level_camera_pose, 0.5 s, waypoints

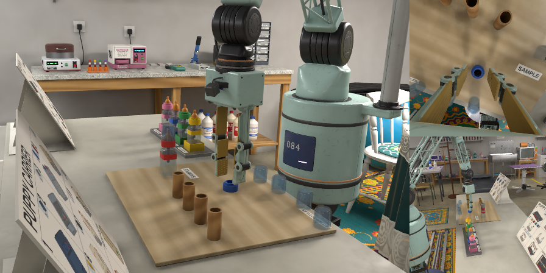R 72 355 1005, 0 100 0, -61 0 79, 54. Base. Camera 418, 1 26 96, 100 -3 0
R518589501500600500439500579054 B500500500

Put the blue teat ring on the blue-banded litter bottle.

R519595502500600500439500579054
